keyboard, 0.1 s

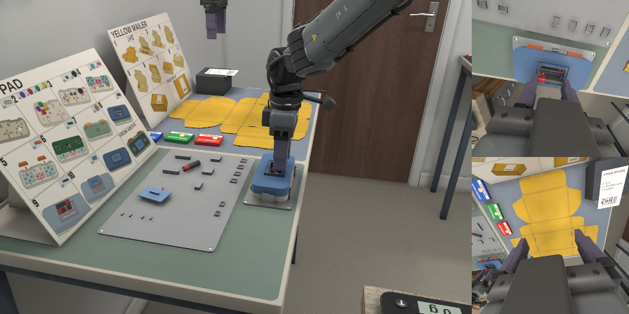R -59 213 1283, 0 100 0, 24 0 97, 94. L 102 401 790, -1 100 0, 24 0 97, 48. Base. Camera 470, 0 45 89, 100 0 0

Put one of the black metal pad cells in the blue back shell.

L> f2 x6
